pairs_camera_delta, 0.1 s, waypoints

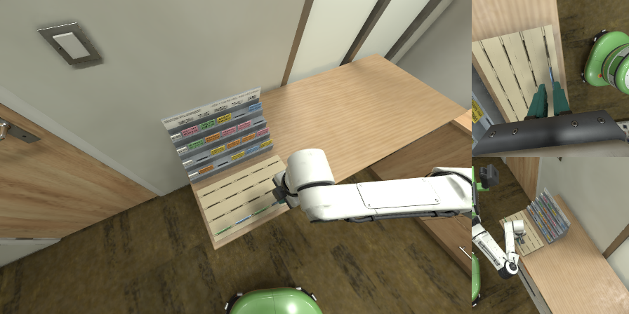R 150 132 521, 0 47 88, 44 79 -42, 16. Base. Head -4 62. Camera 595, 0 -47 -88

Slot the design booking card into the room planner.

position x=+4 y=+8 z=+7 rotation rx=+0.1 ry=-0.1 rz=+0.2 | base forward=-1 left=+0 turn_left=+0.0 | head pan=-0.9 tilt=-0.3
